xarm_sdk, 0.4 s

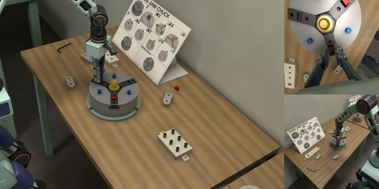R 478 -39 116, 1 -1 -100, -86 -51 0, 17. Base. Camera -74 -1066 1049, 46 60 -66, 83 -55 8
arm.set_servo_cartesian([478.0, -38.7, 116.2, -180.0, -0.6, -59.6])
arm.set_gripper_position(105)
base.move(0.0, 0.0, 0.0)

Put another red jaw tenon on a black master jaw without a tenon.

arm.set_servo_cartesian([478.2, -38.5, 110.5, -180.0, -0.6, -59.6])
arm.set_gripper_position(45)
base.move(0.2, 0.1, 0.0)
